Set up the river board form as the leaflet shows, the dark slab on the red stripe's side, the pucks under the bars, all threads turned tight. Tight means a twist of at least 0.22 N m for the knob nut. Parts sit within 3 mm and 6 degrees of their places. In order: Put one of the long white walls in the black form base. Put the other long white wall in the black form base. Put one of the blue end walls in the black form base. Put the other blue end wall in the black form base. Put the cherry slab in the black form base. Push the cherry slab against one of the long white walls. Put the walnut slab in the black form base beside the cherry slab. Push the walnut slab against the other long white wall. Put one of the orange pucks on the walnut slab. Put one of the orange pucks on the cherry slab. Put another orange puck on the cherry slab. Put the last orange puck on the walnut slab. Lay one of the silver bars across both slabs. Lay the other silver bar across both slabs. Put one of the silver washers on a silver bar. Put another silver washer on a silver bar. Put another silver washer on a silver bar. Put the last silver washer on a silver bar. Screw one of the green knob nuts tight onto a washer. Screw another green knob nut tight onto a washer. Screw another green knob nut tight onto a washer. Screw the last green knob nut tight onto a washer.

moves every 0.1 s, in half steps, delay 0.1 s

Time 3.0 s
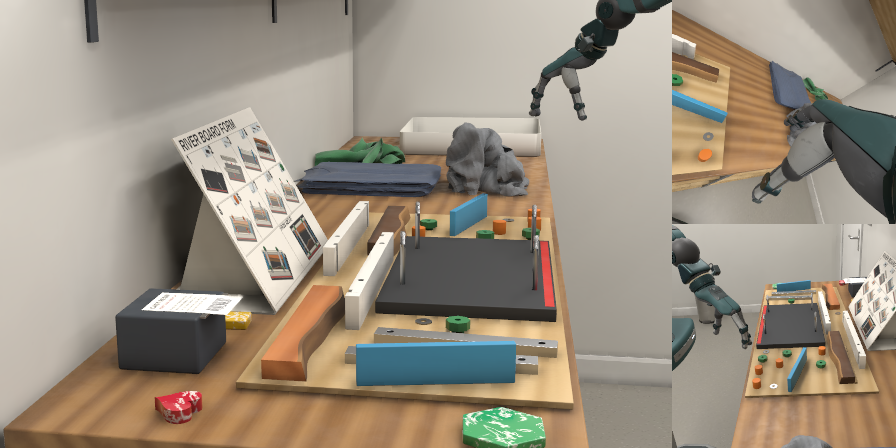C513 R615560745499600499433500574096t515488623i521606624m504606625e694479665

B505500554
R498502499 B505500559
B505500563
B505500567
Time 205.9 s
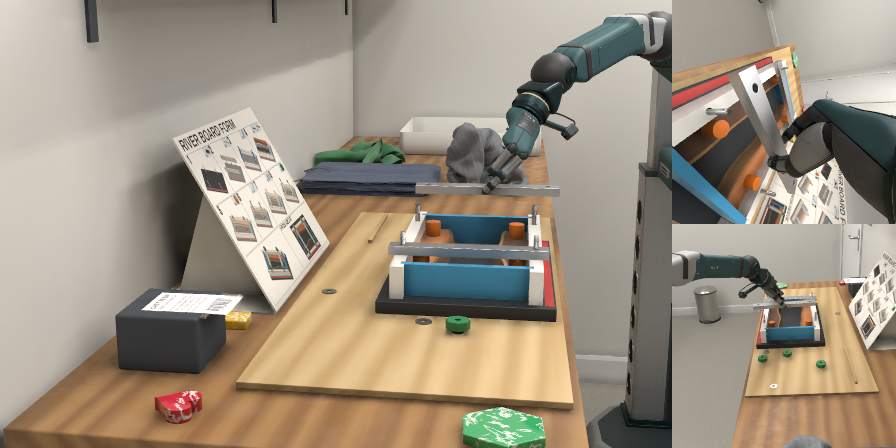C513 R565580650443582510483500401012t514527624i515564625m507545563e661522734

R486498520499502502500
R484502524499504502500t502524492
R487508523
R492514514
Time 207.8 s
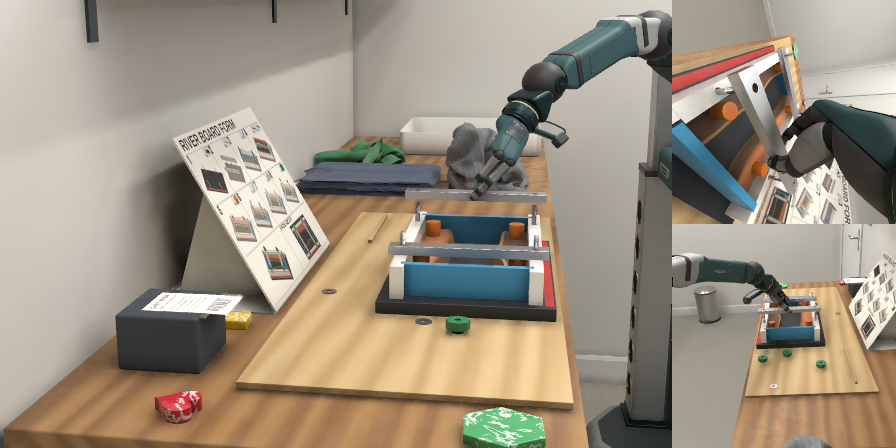C513 R561584656443582511479498402012t514527624i515564625m507545563e659521736

R502506501
R500508500
R500510500t503524492
R500508500
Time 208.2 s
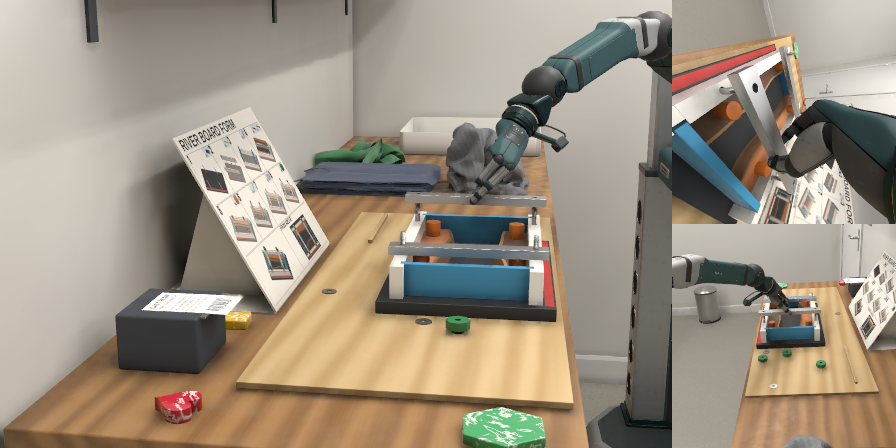C513 R561585656443582511479498402012t514527624i515564625m507545563e659522736

hold
R502500501
hold
hold
R500510500
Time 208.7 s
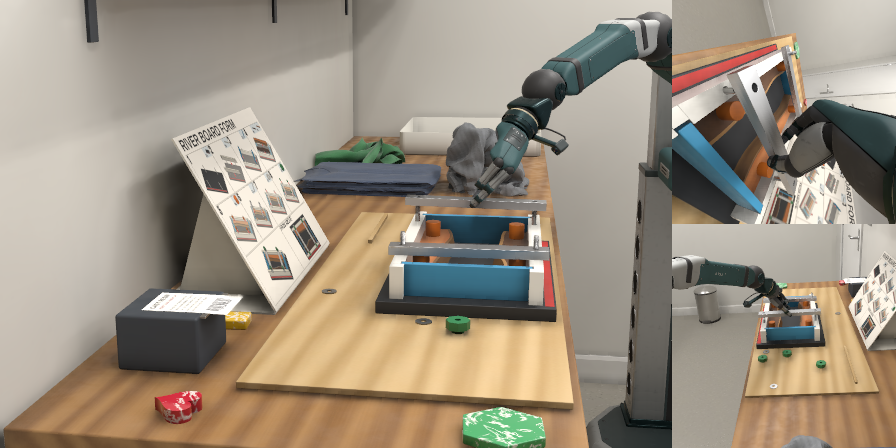C513 R561586656443582511479498402012t515527624i515564625m507545563e659522735

R500522500503500499500
R500526500
R500522500
R501518503
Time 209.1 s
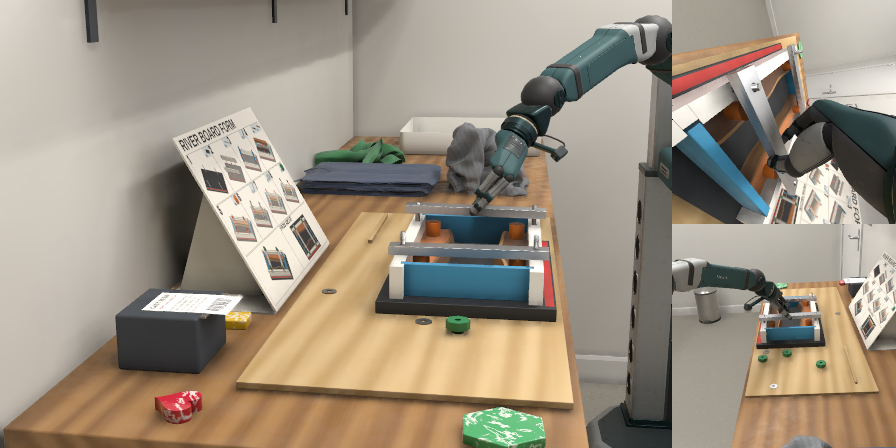C513 R561591656444582511479500402012t515527624i515564625m507545563e658524735

R502514501
hold
R500500500
hold
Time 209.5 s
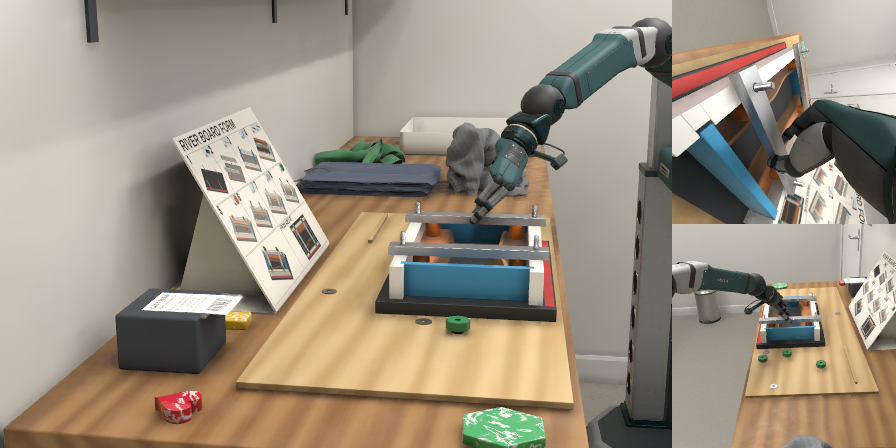C513 R561594656444582511479499402012t515527624i515564625m507545563e658525734

hold
R499500502t501512497i502488497
Rt500499500i500499500
Rt500498500i500502500
Rt500496500i500504500
Rt500492500i500509500m500500502
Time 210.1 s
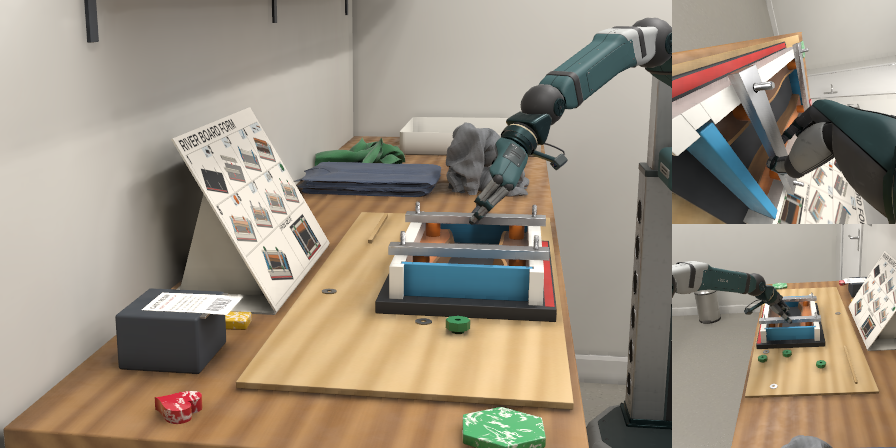C513 R561594656444582511479499402016t515525625i515566626m507545563e658525734

Ri500509500m500499507
Rt500496500i500505500m500498507
Rm500499507
Rm499500505
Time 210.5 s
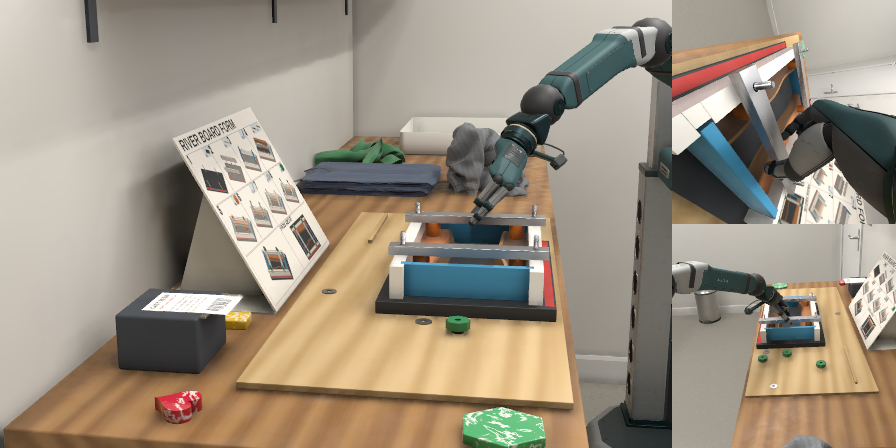C513 R561594656444582511479499402026t515519624i515575626m507543569e658525735

hold
R501486498t500501500m500500502
R501462498
R502444501m500500501
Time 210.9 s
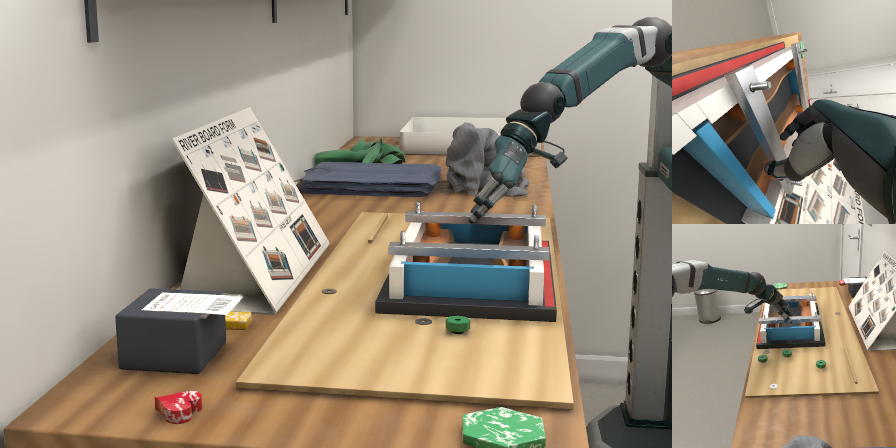C513 R561591656444582511479499402025t515519624i515574626m506543573e658525735

R501438503
R500452500
R500478500500500500500
hold
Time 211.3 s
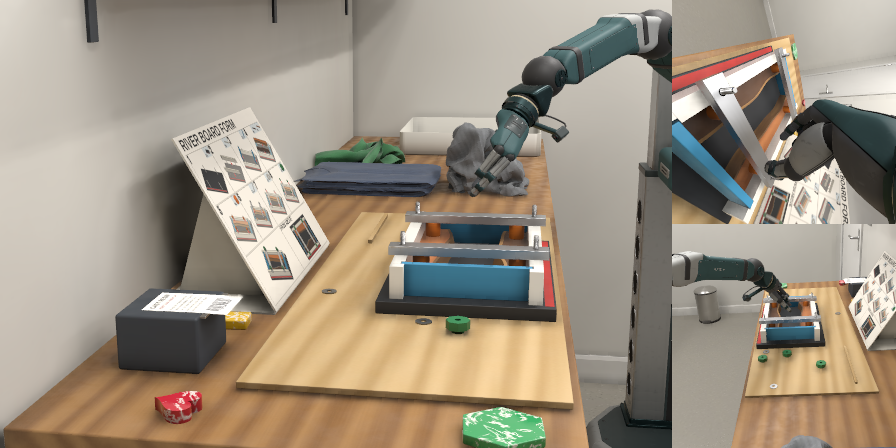C513 R561581656444582511479499402025t515519624i515574626m506543574e659521736

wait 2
Rt501497501i500504501
Rt500487501i499515501
Rt500476500i500524499
Rt500473498i500523498
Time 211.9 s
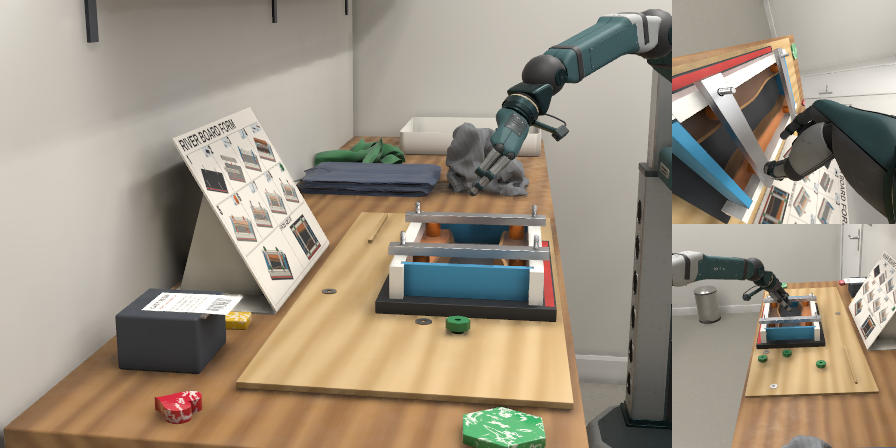C513 R561581656444582511479499402031t515516625i515580627m506543574e659521736

Rt501480497i501517497
hold
R500498500t500496499
hold
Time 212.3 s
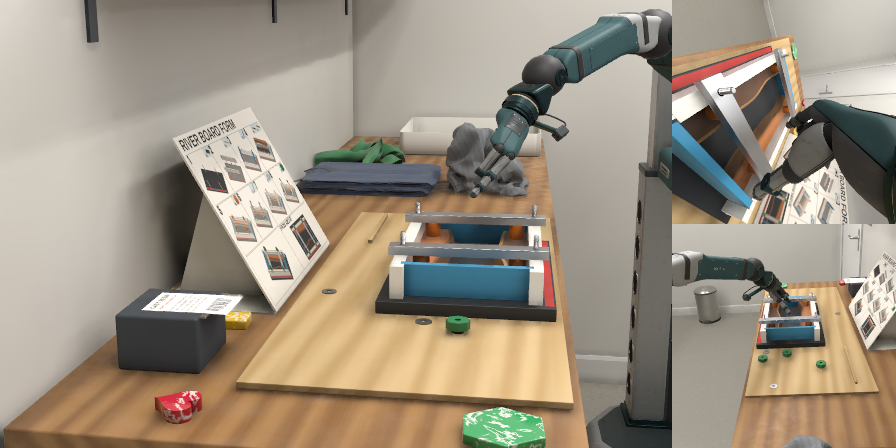C513 R561581656444582511479499402070t515489623i515605624m506543574e659521736

hold
R507506520497506497500t500511502i500495502
R513512544495512492500t500512502i500489502
R523516569492520486500t500513501i500489501
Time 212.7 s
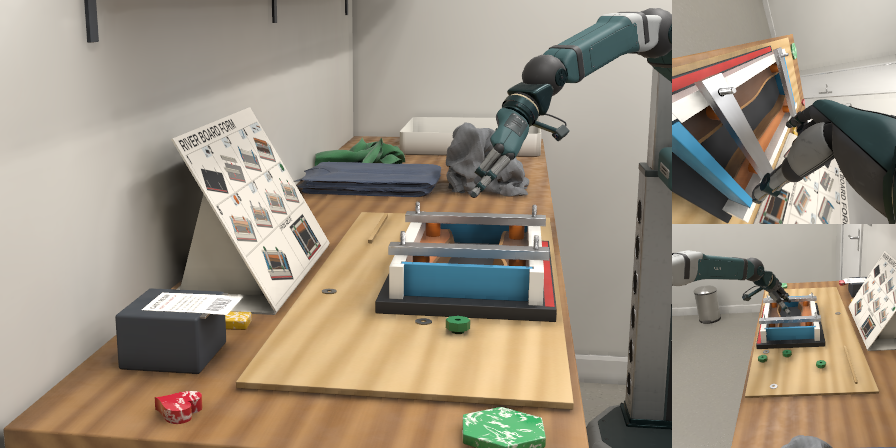C513 R562581657445582512478499402069t515490624i515604624m506543574e660519737

R530520584487526482500t500509497i500488497
R533524598486532480500t500509492i500490492
R535526605487534478500t500511485i500486482
R533528609487536478500t501510485i501489485
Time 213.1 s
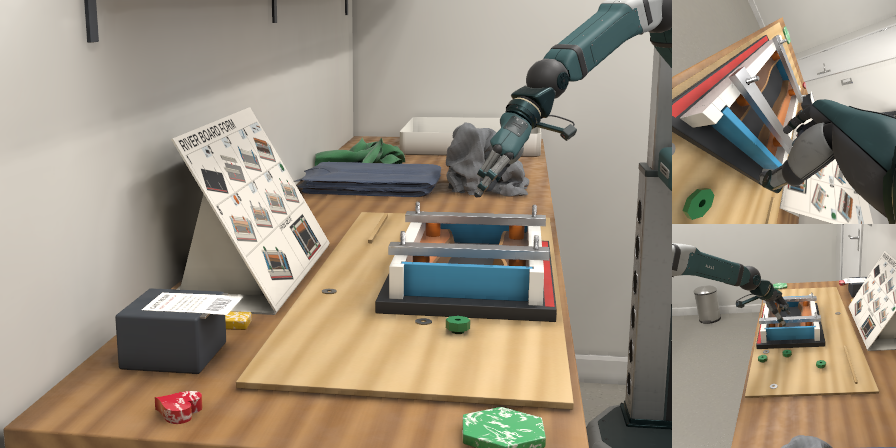C513 R568586675457589513460494409045t515506622i515587623m506543574e664507746

R533528609486536480500t501512489i501490491
R532528611486538480500t500504496i500500501
R532528611484540479500t500511496i501493497m500500498
R532530611486540482500t500504499i500497499m500500501
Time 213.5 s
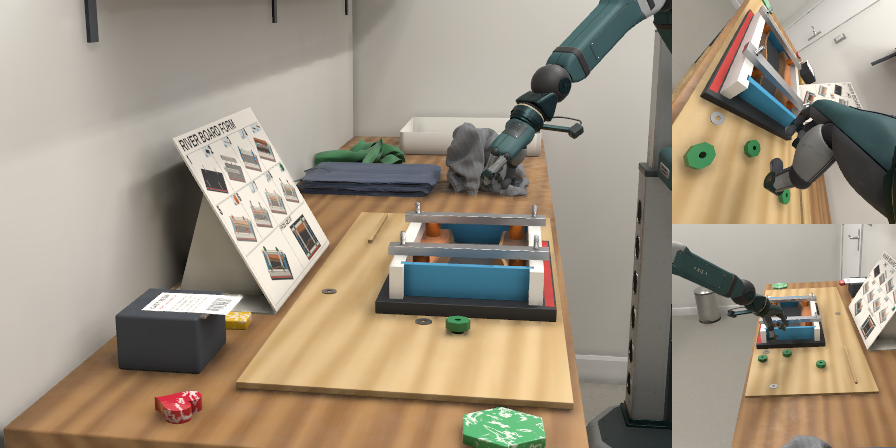C513 R576592698474596512436492424026t516518607i516575609m506543574e670497756

R533528609486540482500t501507498i502490496m500500499
R530526601487538484500t501499501i500500501m500500501
R527526592489536485500t500502499i500495499m500500499
R521530579490530488500t500498500i499504501m500500501
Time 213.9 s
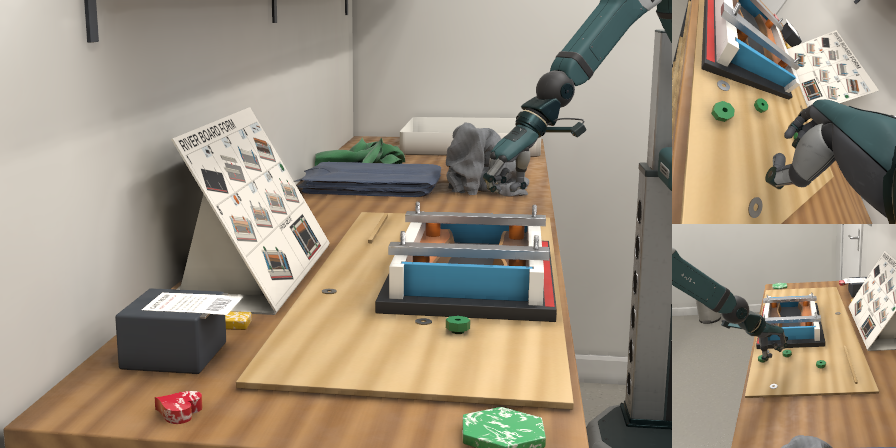C513 R585598720489599505416494447016t517524606i517568606m506543573e674491765

R518532565493526491500t500498500
R511536545496518494500
R504538527497510497500
R501524513
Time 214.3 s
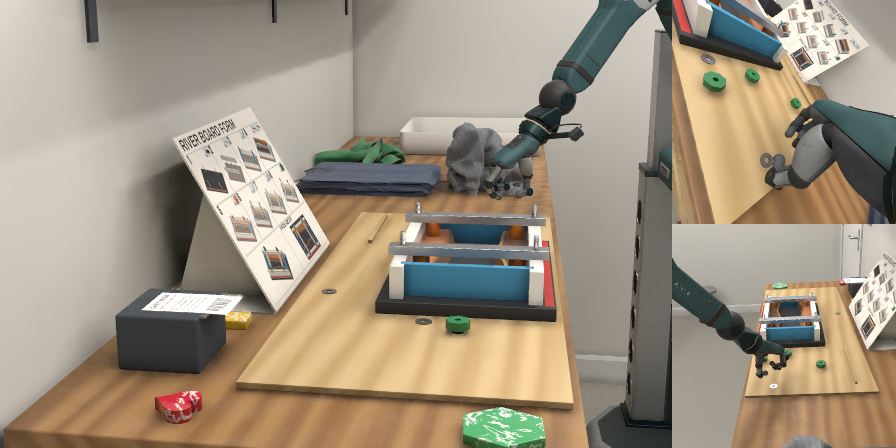C513 R589605733497600500407497464020t517522606i517572607m506543574e674490769

R500508504
hold
hold
hold
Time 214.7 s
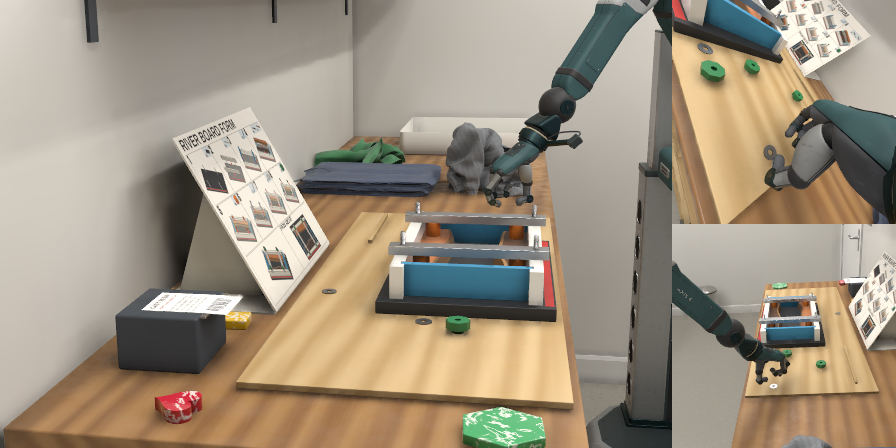C513 R589608734498600499406497466021t517522606i517572607m506543574e672491769

hold
R500520500
R501538498
R501538498
R502530501
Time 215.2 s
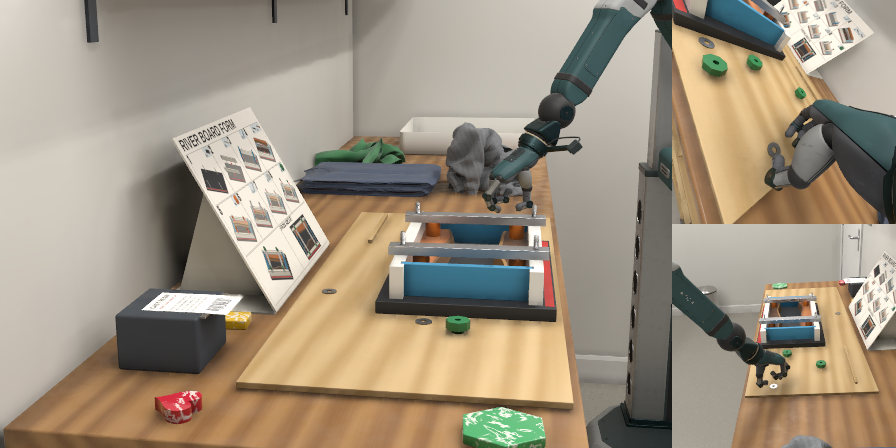C513 R589612734498600499406498465021t517522606i517572607m506543574e670493768

R502516501500500500500
hold
hold
Rt500504501i500495501
hold
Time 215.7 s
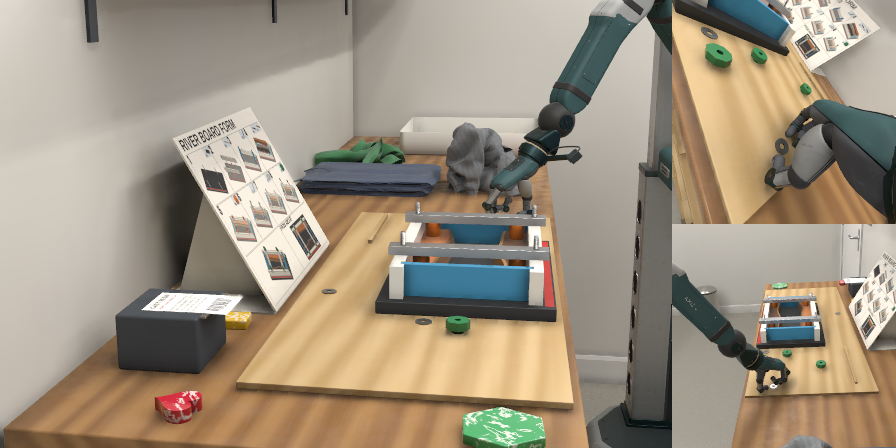C513 R589616734498600499406498465021t517522606i517572607m506543574e667495767

hold
Rt501503500i501495500
Ri501495500
Rt500498500i501495500
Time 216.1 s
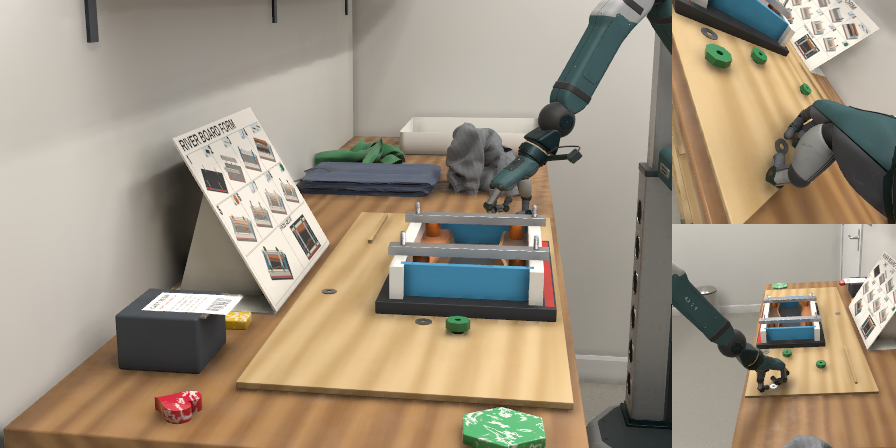C513 R589616734498600499406498465015t517525606i517567608m506543574e668495767

Ri501495500
Ri500495500
Ri500495500
Ri500495500
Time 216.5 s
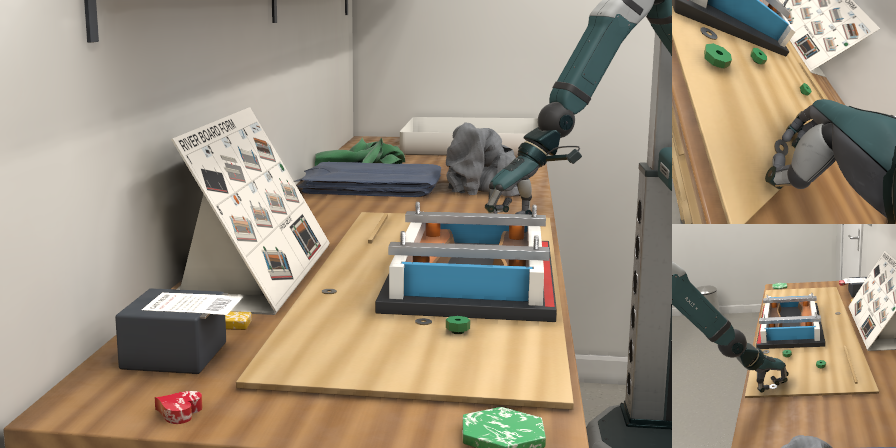C513 R589616734498600499406498465013t517524606i518561608m506543574e667495767

Ri501495500
Ri501495500
Ri500495500
Rt500502500i500499499m500500499
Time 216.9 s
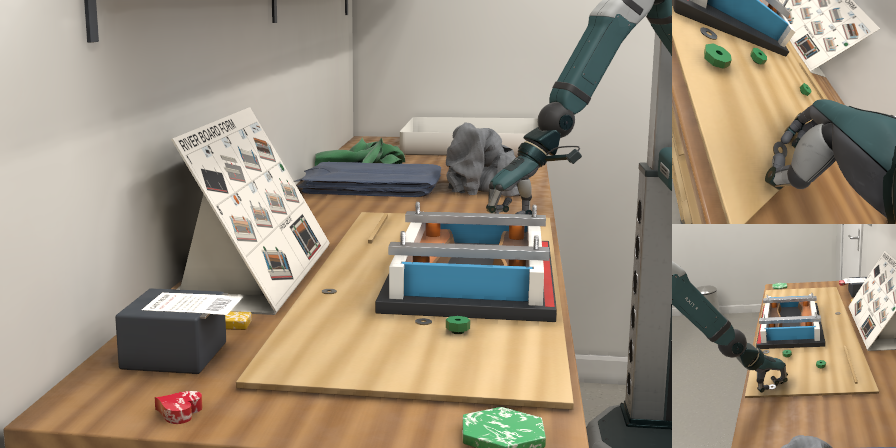C513 R589616734498600499406498465012t517523606i519557608m506543574e667495767

R502504501t500504499i500498498m500500497
hold
R498492499t501504499i501496498m500500497
R497474497m500500497
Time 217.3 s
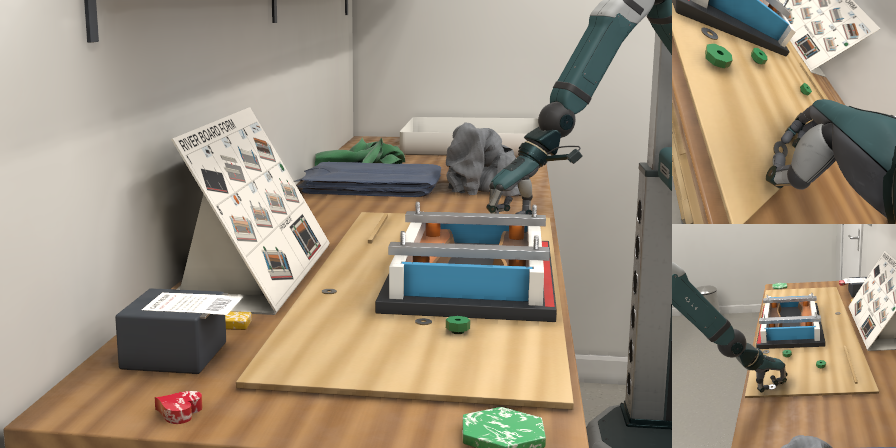C513 R590616734498600499406498465011t517525606i518558608m506543572e667495767

R497454486500498500500
R496442473500494500500t499502498m500500497
R490442453500492500500
R483452432500488500500m500500497
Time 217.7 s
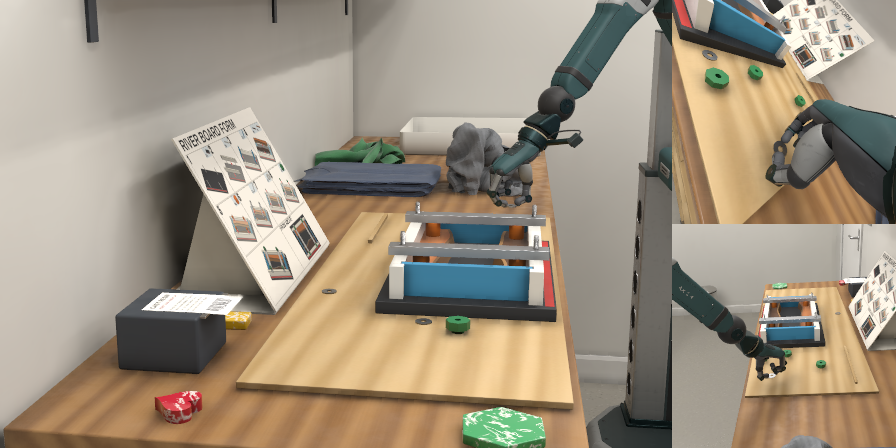C513 R588606730498600499407498463010t518526607i519559608m506544568e672492768

R482462414500486500500
R481470405500484500500
R480472400500484500500m500501498
R484474397500486500500
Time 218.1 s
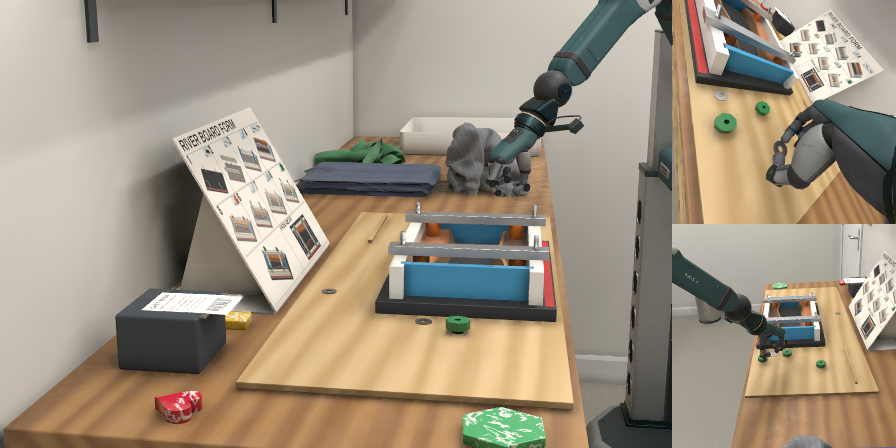C513 R584598712498600500412498453011t517526607i519559608m506544566e672493763

R488474397498486499500
R492476396497486501500
R499476397497486501500
R503476396500486500500
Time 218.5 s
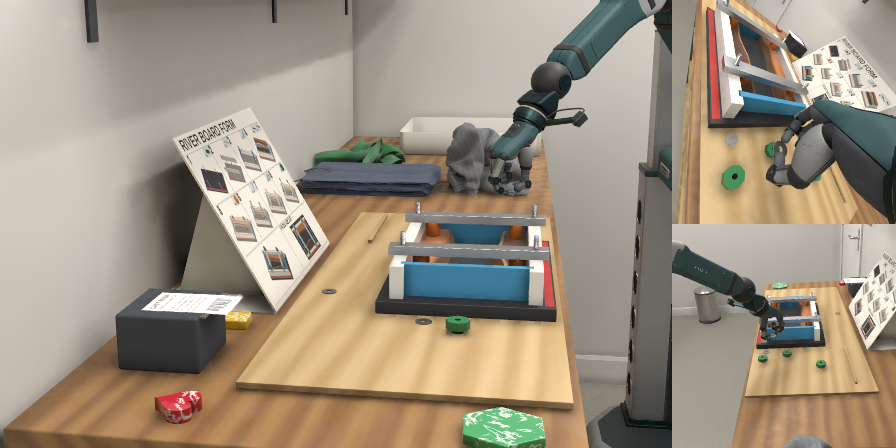C513 R581592690498600499417498444011t517526607i519559608m506545564e669498754

R507476398500486500500
R507478402499486502500
R509480409497488501500
R508482417497490501500
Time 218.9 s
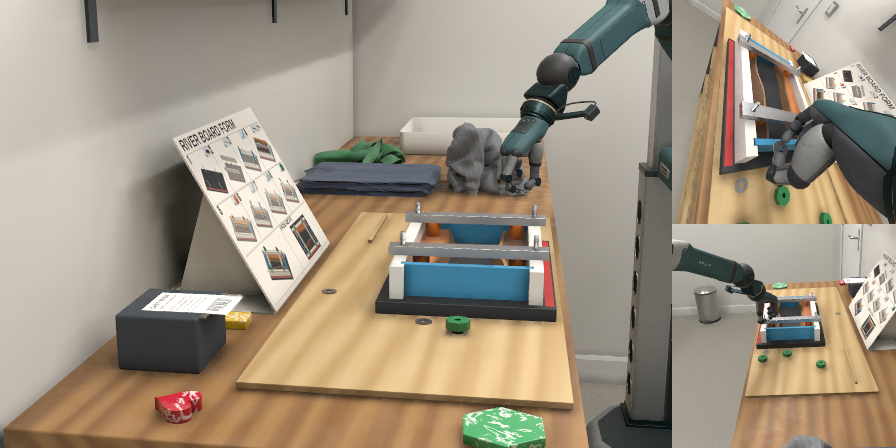C513 R582587669498600499424498435011t517526607i519559608m506545564e667505745

R507488426499490502500
R507494436500492500500
R506504451498494499500
R504516467
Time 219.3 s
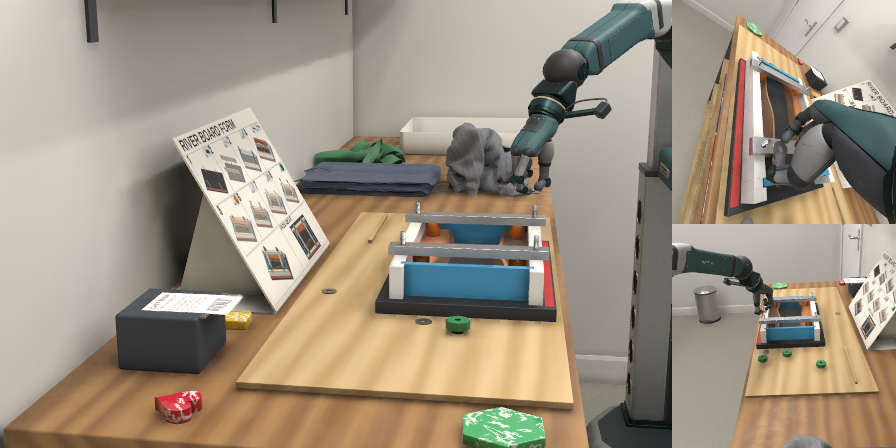C513 R584585654499600499428498431011t517526607i519559608m506545564e665512737

R503518482
R501510492
hold
hold
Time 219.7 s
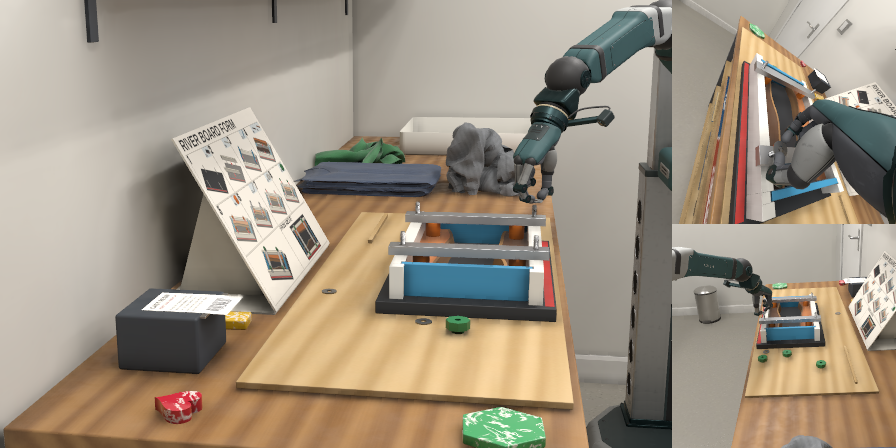C513 R584588651499600498429498430011t517526607i519559608m506545564e664516735

R499498502498504499500
R497498501497506497500
R497500501496508494500
R497500501496508494500
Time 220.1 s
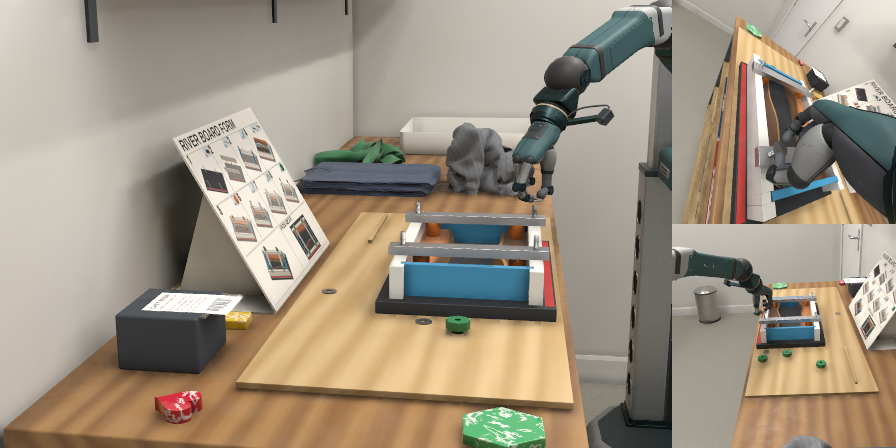C513 R584588651500600497426498432011t517526607i519559608m506545564e664516735

hold
hold
R500500500500500500500
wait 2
R500504500
R500508500
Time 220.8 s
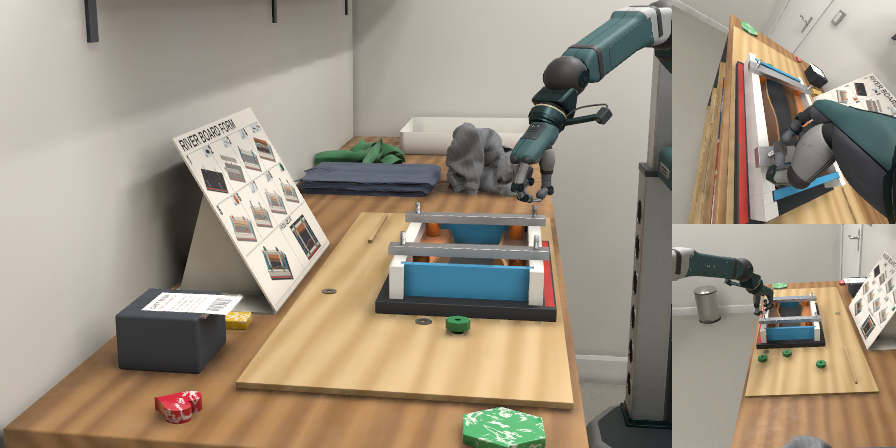C513 R584588651502600496424499435011t517526607i519559608m506545564e664516735

R500510500
R500510500
R500508500501500498500
hold
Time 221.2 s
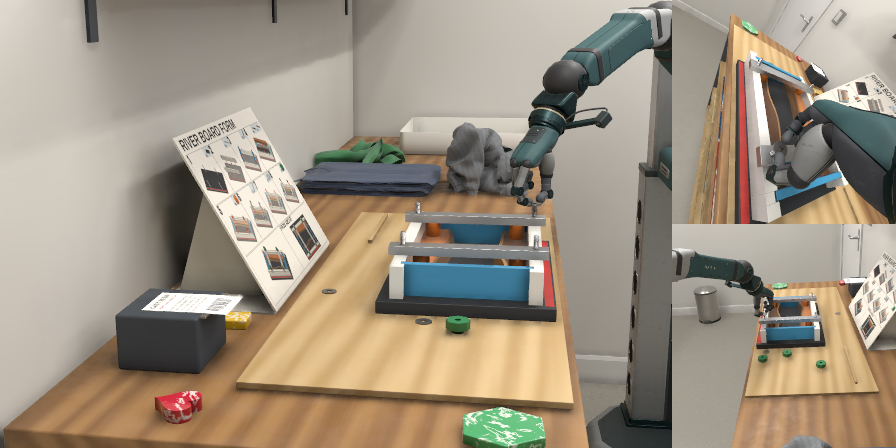C513 R584590651502600496424498435011t517526607i519559608m506545564e664517735

hold
hold
R500502500
R500506500
R502510501
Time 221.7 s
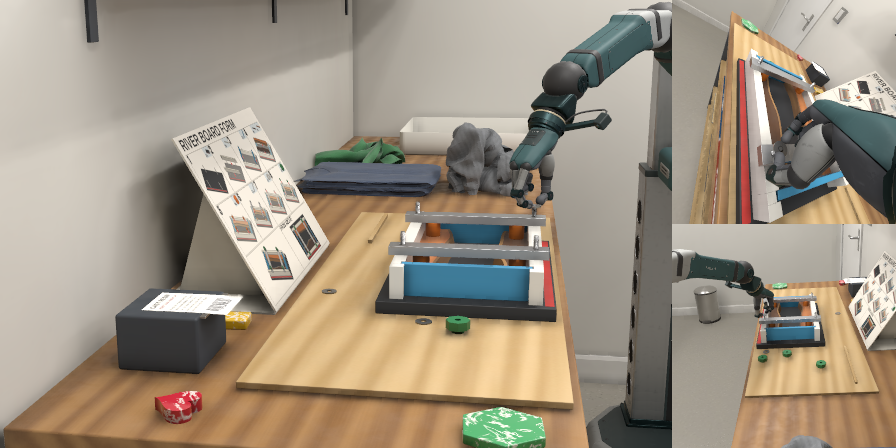C513 R584590651502600496424499435011t517526607i519559608m506545564e663517734

R500510500
R500510500
R500512500
R500510500
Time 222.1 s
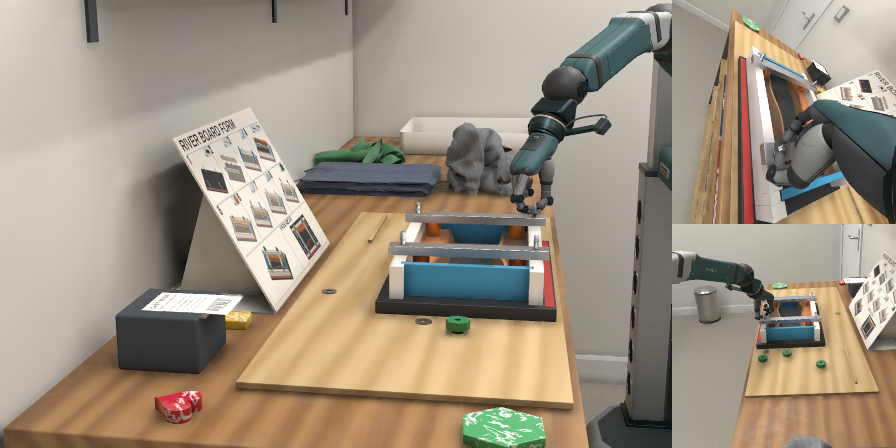C513 R584593651502600496424499435011t517526607i519559608m506545564e663518734

R500510500
R500508500
hold
hold
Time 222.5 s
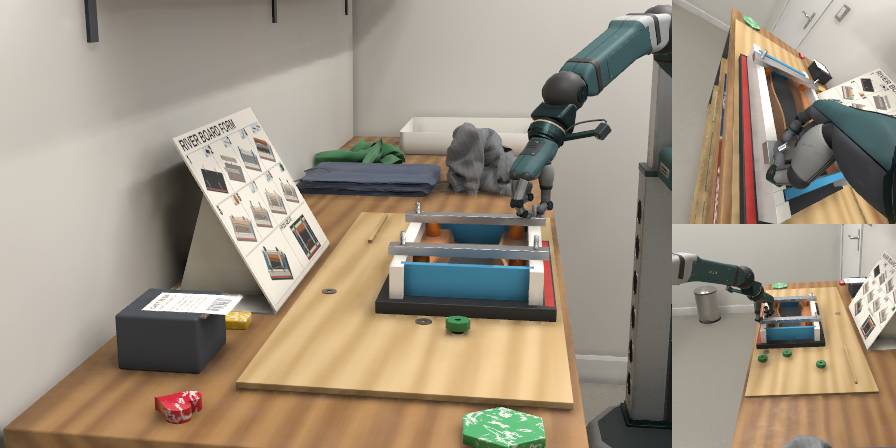C513 R584595651502600496424499435011t517526607i519559608m506545564e663519734

hold
Ri500496498
Rt500501500i500499500
Rt500499500i500501500
Rt500496501i500503500
Rt500494500i500506500
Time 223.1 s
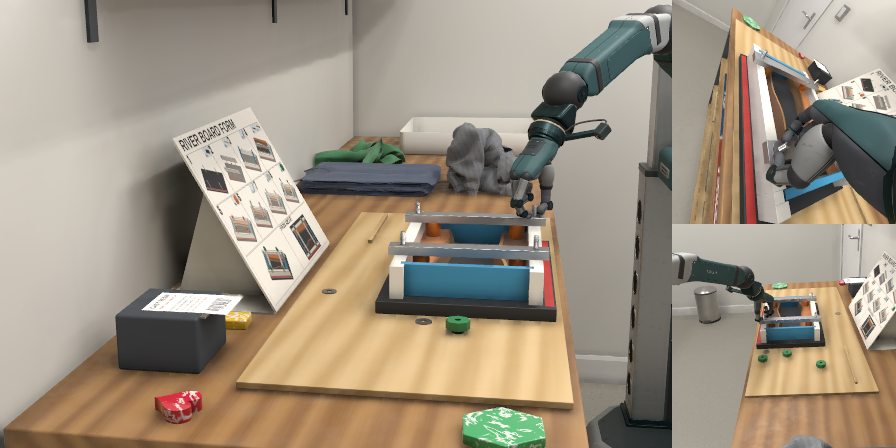C513 R584595651502600496424499435012t517525607i518559608m506545564e663519734

Rt499493501i498514500m500499504
Rt499494500i499510499m500499507
Rt499496499i499505499m500499507
R500498500t499497499m500500505
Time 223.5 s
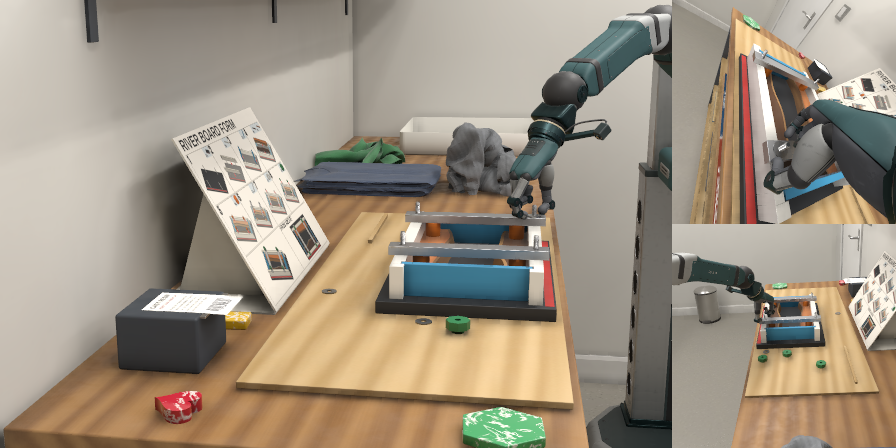C513 R584595651502600496424499435024t516518607i517571608m506543569e663519734

R502480505t500501499m500500503
R504462517500502500500t501505500m500500502
R510456547500504500500t501506500
R516462577500506500500
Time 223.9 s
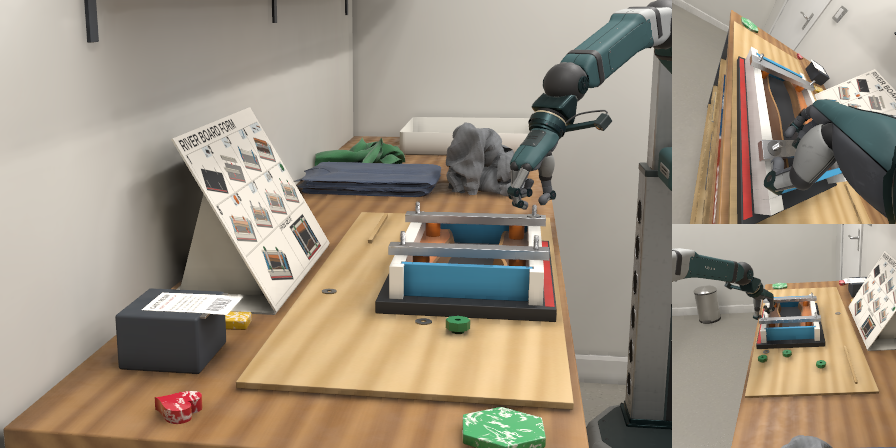C513 R584590653502600496424499436022t517520606i517571607m506543573e664516735

R522476598500508500500
R522490609502510501500
R523496614502510501500
R523498614502512501500
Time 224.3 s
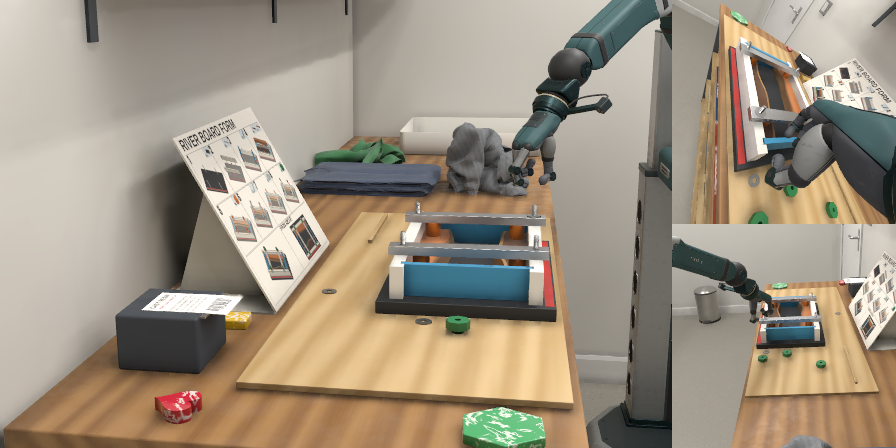C513 R589585675501600496420498441019t517523606i517571607m506543574e671500747

R523498614503512499500m500500501
R523498614503514499500
R521498609503514499500
R519496601503514499500
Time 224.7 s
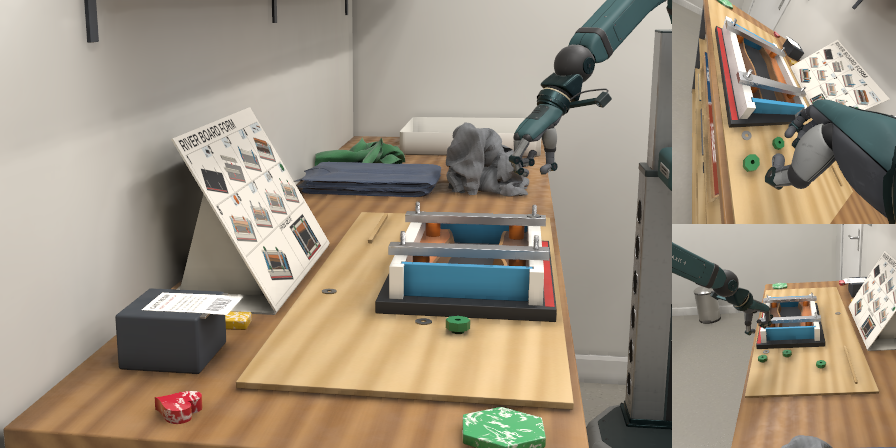C513 R594585698500600496414498449019t517523606i517571607m506543574e679490760

R516498592502512501500
R513498582502512501500
R512498569503510499500
R509500555503508499500
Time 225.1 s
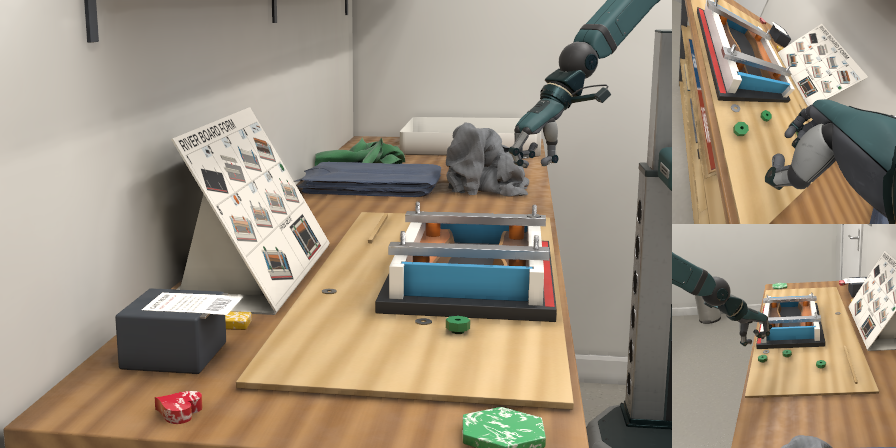C513 R598584717499600496410498456019t517523606i517571607m506543575e687484769

R504500534
hold
hold
hold
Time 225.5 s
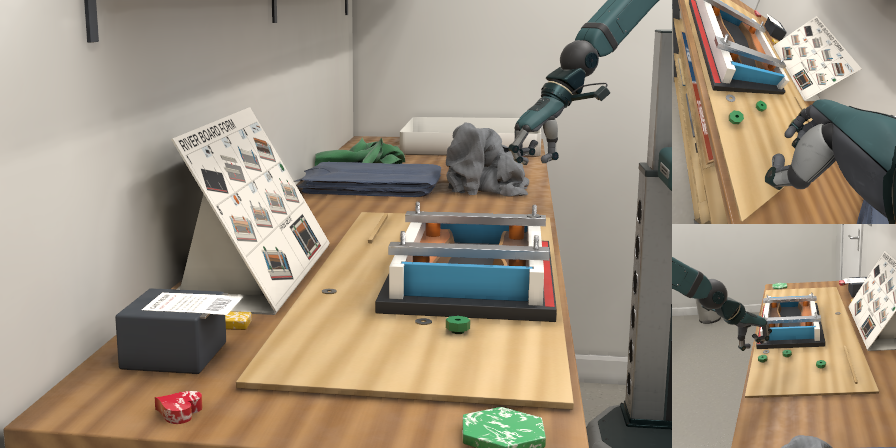C513 R599584722500600497409498459019t517523606i517571607m506543575e690483772

hold
R499500502
B505500500
B513500500
B523500499
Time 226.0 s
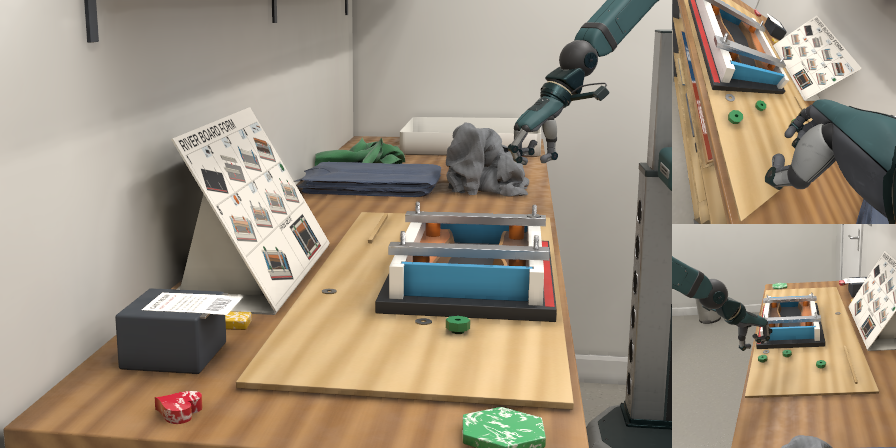C513 R599584722500600497409498459019t517523606i517571607m506543575e690483771

B532500498
B541500497
B549500497
B555500497
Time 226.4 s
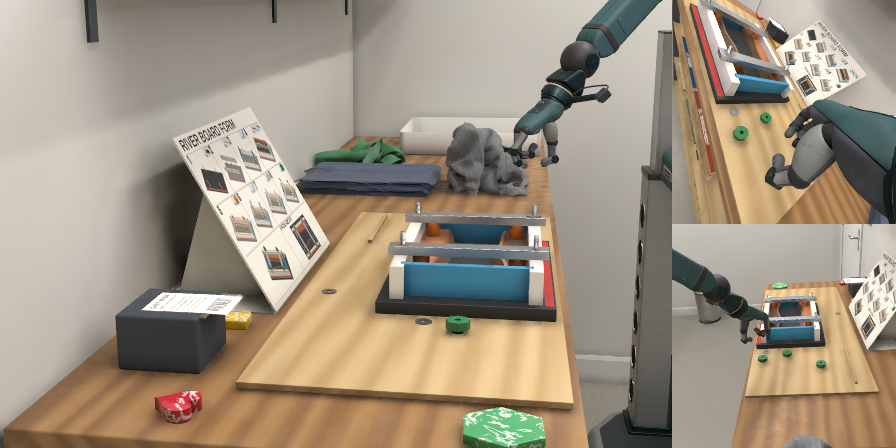C513 R597584710500600497409498459019t517523606i517571607m506543575e687483758

B560500496
B565500495
B568500495
B569500495
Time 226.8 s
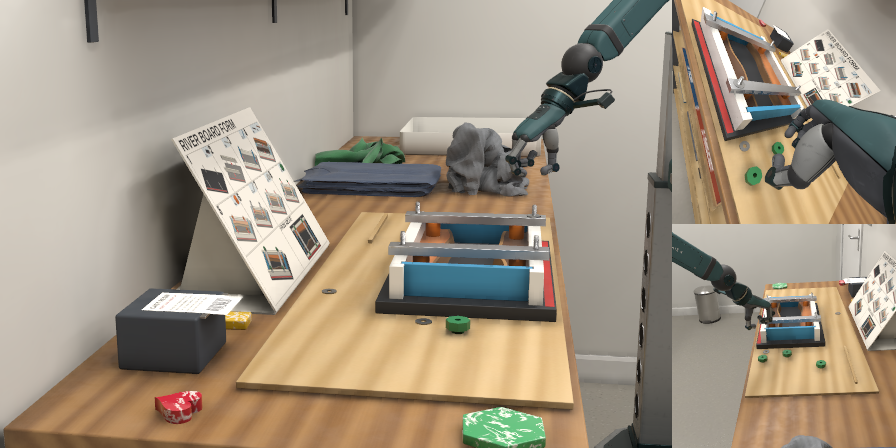C513 R591584686500600497408498460019t517523606i517571607m506543575e682483733

B569499495
B568499495
B566500498
B562500499
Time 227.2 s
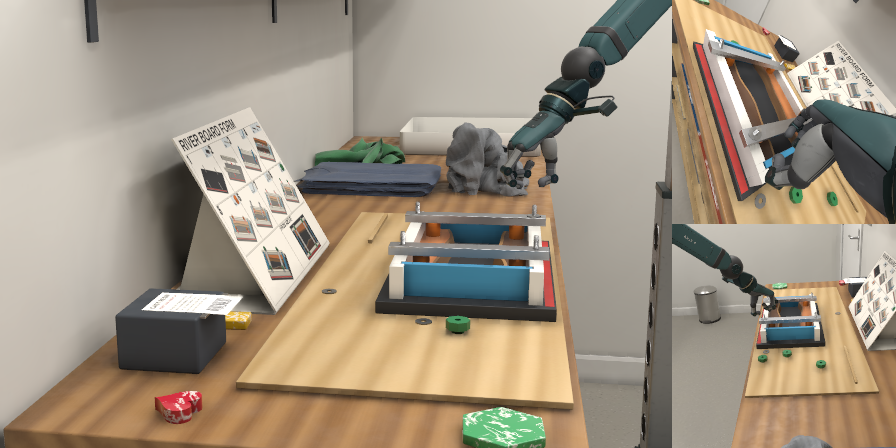C513 R584584658500600497408499462019t517523606i517571607m506543575e676483705

R500500500 B556500497
B549500496
B542500497
B535500497
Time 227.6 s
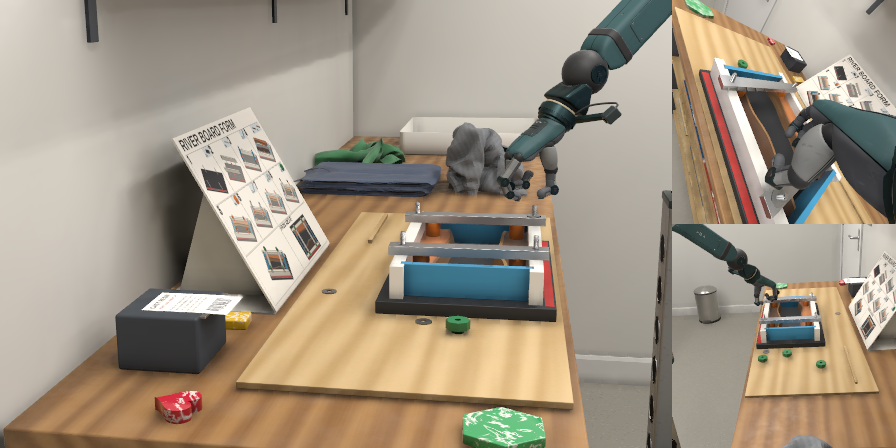C513 R579584635500600497407499462019t517523606i517571607m506543575e671483681

B526500498
B516500499
hold
hold
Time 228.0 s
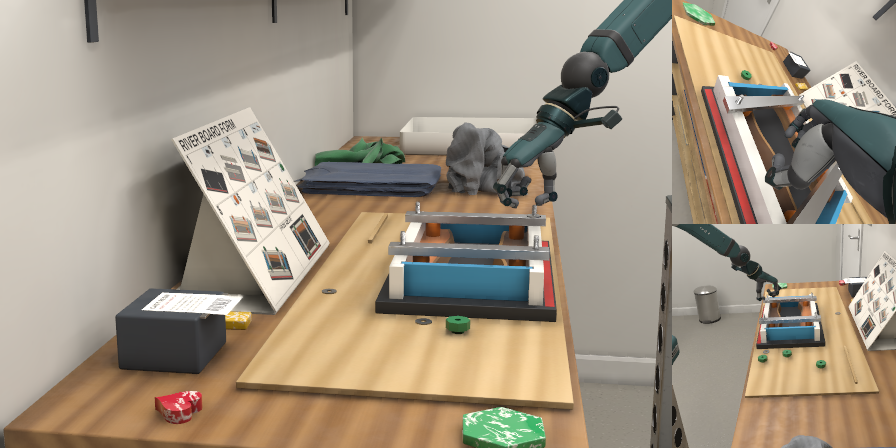C513 R576584624500600497407499463019t517523606i517571607m506543575e668483669

hold
hold
hold
R502484516500502500500t500499500i500501500
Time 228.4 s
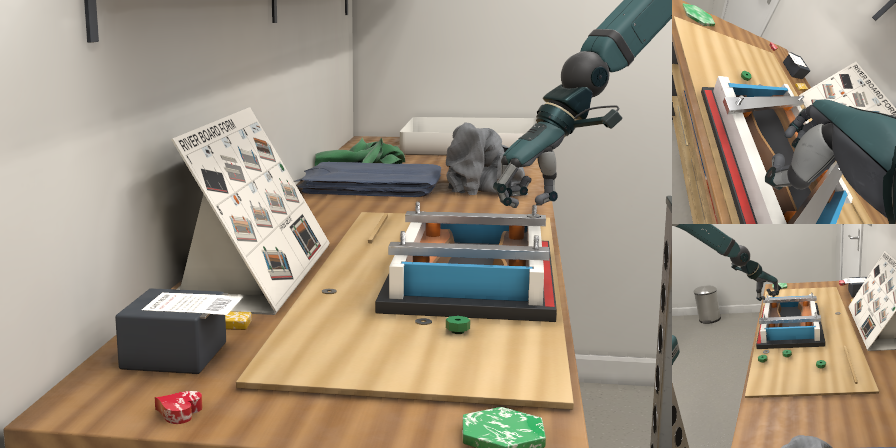C513 R576584624500600497407499463019t517523606i517571607m506543575e668483669

R503470537500506500500
R508474569500512500500
R510486598502518501500
R513494616502522501500
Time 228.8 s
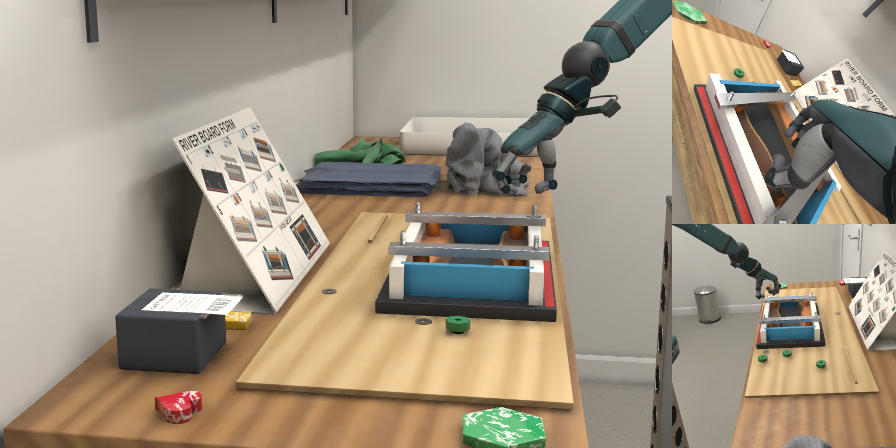C513 R577580632499600497405498467020t517523606i517571608m506543575e673481673

R519498625502524501500
R526500628502526501500
R531502625503526499500
R535518621503526499500
